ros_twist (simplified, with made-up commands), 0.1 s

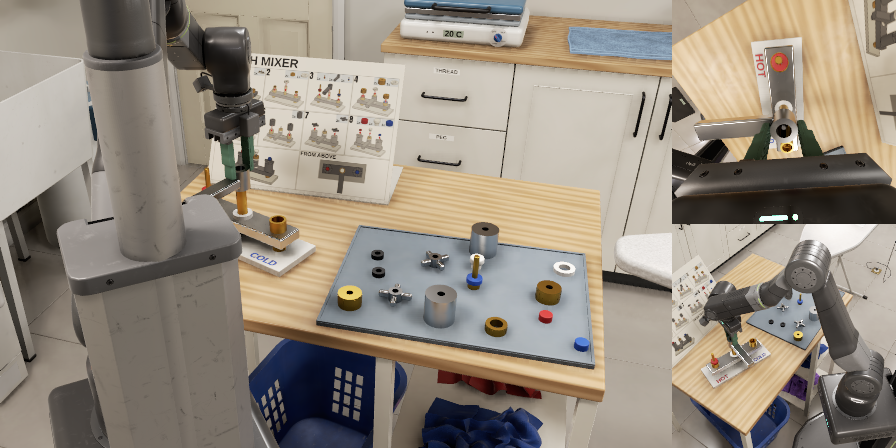R 491 -268 160, 0 0 -100, 48 -88 0, 37. Base. Camera -660 67 737, 78 -36 -51, -42 -91 0

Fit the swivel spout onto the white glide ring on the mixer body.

twist: {linear: {x: 0.000, y: 0.000, z: 0.000}, angular: {x: 0.00, y: 0.00, z: 0.00}}
gripper: {position: 0.022}
cmd_vel: {linear: {x: 0.000, y: 0.000}, angular: {z: 0.00}}
